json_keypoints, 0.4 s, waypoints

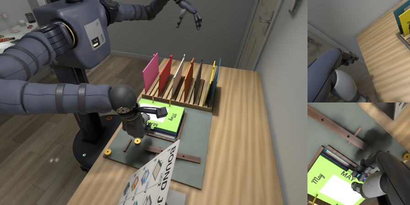R 474 -311 105, 4 85 -53, -2 -53 -85, 7, tips 15 36 125, 24 58 126, 6 57 125, -10 40 62, -20 37 60. L 513 325 249, 0 0 -100, -100 0 0, 96, tips 15 12 123, 21 -106 124, 4 -106 125, -12 -107 122, -28 -104 102. Base. Camera 634 -723 578, -23 72 -65, 96 29 -2
{"right": {"points": [469.1, -412.8, 168.1, 474.7, -303.8, 116.3, 474.1, -318.1, 93.4], "thumb": [14.8, 35.9, 124.5], "index": [24.3, 58.4, 125.8], "middle": [5.8, 57.5, 125.0], "ring": [-9.7, 40.3, 61.6], "little": [-20.5, 36.8, 59.9]}, "left": {"points": [513.5, 325.1, 369.2, 455.5, 325.0, 249.2, 571.5, 325.0, 249.2], "thumb": [15.1, 12.0, 123.1], "index": [21.1, -105.7, 124.2], "middle": [4.0, -106.2, 125.3], "ring": [-12.5, -106.9, 121.5], "little": [-28.1, -104.4, 102.2]}, "base": [0.0, 0.0, 0.000]}

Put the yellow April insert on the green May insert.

{"right": {"points": [469.6, -413.2, 170.7, 475.1, -303.7, 120.1, 474.3, -317.9, 96.7], "thumb": [14.8, 35.7, 124.6], "index": [24.0, 58.7, 125.9], "middle": [6.0, 57.8, 125.0], "ring": [-9.7, 40.3, 65.3], "little": [-20.9, 38.5, 59.9]}, "left": {"points": [514.1, 324.4, 369.7, 456.0, 324.4, 249.7, 572.0, 324.4, 249.7]}}
